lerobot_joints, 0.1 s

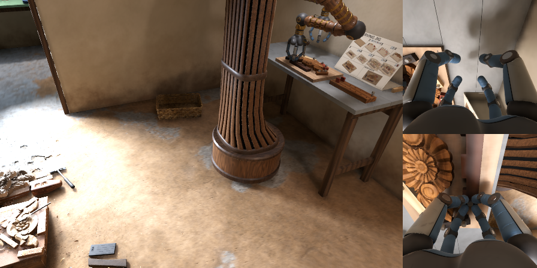R joints 22 54 -111 118 49 -91 -34, 371 74 64, 0 0 -100, -72 70 0, 17, tips 0 -18 179, 19 0 179, 0 19 179, -18 0 179. L joints 44 71 -99 95 70 -83 -80, 687 194 142, 0 0 -100, 70 71 0, 67, tips 0 43 179, 43 0 179, 0 -44 179, -44 0 179. Torso joints 464. Base. Camera -1059 -1568 808, 31 75 -58, 93 -37 1
{"right_j1.pos": 22.1, "right_j2.pos": 54.2, "right_j3.pos": -110.9, "right_j4.pos": 117.8, "right_j5.pos": 49.1, "right_j6.pos": -90.9, "right_j7.pos": -33.8, "right_grip.pos": 9, "right_thumb_x.pos": 0.0, "right_thumb_y.pos": -17.7, "right_thumb_z.pos": 179.0, "right_index_x.pos": 19.0, "right_index_y.pos": 0.1, "right_index_z.pos": 178.8, "right_middle_x.pos": 0.0, "right_middle_y.pos": 18.6, "right_middle_z.pos": 179.0, "right_ring_x.pos": -17.6, "right_ring_y.pos": 0.0, "right_ring_z.pos": 178.9, "left_j1.pos": 43.7, "left_j2.pos": 71.3, "left_j3.pos": -99.3, "left_j4.pos": 95.3, "left_j5.pos": 70.3, "left_j6.pos": -82.8, "left_j7.pos": -80.3, "left_grip.pos": 34, "left_thumb_x.pos": 0.0, "left_thumb_y.pos": 43.3, "left_thumb_z.pos": 179.1, "left_index_x.pos": 43.3, "left_index_y.pos": 0.3, "left_index_z.pos": 178.5, "left_middle_x.pos": 0.1, "left_middle_y.pos": -43.7, "left_middle_z.pos": 178.6, "left_ring_x.pos": -43.8, "left_ring_y.pos": -0.1, "left_ring_z.pos": 178.9, "t1.pos": 464.4, "forward.pos": 0.0, "left.pos": 0.0, "turn_left.pos": 0.0}

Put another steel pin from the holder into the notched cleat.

{"right_j1.pos": 23.0, "right_j2.pos": 55.3, "right_j3.pos": -109.8, "right_j4.pos": 120.4, "right_j5.pos": 50.4, "right_j6.pos": -92.6, "right_j7.pos": -33.3, "right_grip.pos": 17, "right_thumb_x.pos": 0.0, "right_thumb_y.pos": -26.0, "right_thumb_z.pos": 179.0, "right_index_x.pos": 26.1, "right_index_y.pos": 0.1, "right_index_z.pos": 178.8, "right_middle_x.pos": 0.0, "right_middle_y.pos": 26.8, "right_middle_z.pos": 178.9, "right_ring_x.pos": -26.0, "right_ring_y.pos": 0.0, "right_ring_z.pos": 178.9, "left_j1.pos": 43.7, "left_j2.pos": 71.3, "left_j3.pos": -99.3, "left_j4.pos": 95.3, "left_j5.pos": 70.2, "left_j6.pos": -82.8, "left_j7.pos": -80.2, "left_grip.pos": 34, "left_thumb_x.pos": 0.0, "left_thumb_y.pos": 43.4, "left_thumb_z.pos": 179.1, "left_index_x.pos": 43.4, "left_index_y.pos": 0.4, "left_index_z.pos": 178.5, "left_middle_x.pos": 0.1, "left_middle_y.pos": -43.8, "left_middle_z.pos": 178.6, "left_ring_x.pos": -43.2, "left_ring_y.pos": -0.3, "left_ring_z.pos": 178.8, "t1.pos": 464.5, "forward.pos": 0.0, "left.pos": 0.0, "turn_left.pos": 0.0}
